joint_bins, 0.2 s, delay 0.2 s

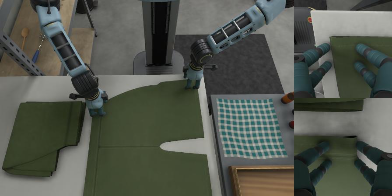R joints 99 43 -125 79 -79 64 32, 538 -327 18, 0 0 -100, -100 1 0, 42, tips 19 -29 131, 19 29 131, -19 29 131, -19 -29 131. L joints 102 30 -127 108 -89 56 73, 419 84 16, 0 1 -100, 100 -1 0, 42, tips 19 29 131, 19 -29 131, -19 -29 131, -19 29 131. Torso joints 672. Base. Camera 845 -123 790, -41 0 -91, 2 100 0

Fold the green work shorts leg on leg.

127 127 128 126 128 128 127 96 128 128 128 128 128 128 128 128 128 128 128 128 128 128 128 127 128 128 127 96 128 128 128 128 128 128 128 128 128 128 128 128 128 128 128 128
